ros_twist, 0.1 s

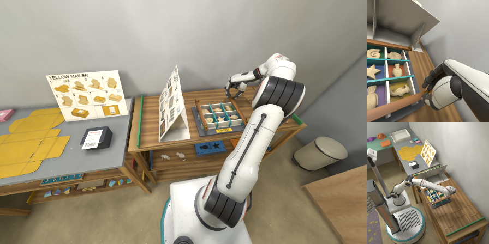R 643 -305 114, 2 4 -100, 71 71 4, 16, tips 19 47 177, 34 83 178, 9 85 178, -14 57 94, -30 56 85. Base. Camera 18 142 652, 64 -10 -77, -16 -99 0

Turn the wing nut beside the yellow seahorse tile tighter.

twist: {linear: {x: 0.013, y: 0.013, z: 0.003}, angular: {x: -0.01, y: -0.01, z: -1.48}}
gripper: {position: 0.002}
thumb: {thumb_x: 0.000, thumb_y: 0.000, thumb_z: 0.000}
index: {index_x: 0.000, index_y: 0.000, index_z: 0.000}
middle: {middle_x: 0.000, middle_y: 0.000, middle_z: 0.000}
ring: {ring_x: 0.000, ring_y: 0.000, ring_z: 0.000}
little: {little_x: 0.000, little_y: 0.000, little_z: 0.000}
cmd_vel: {linear: {x: 0.000, y: 0.000}, angular: {z: 0.00}}
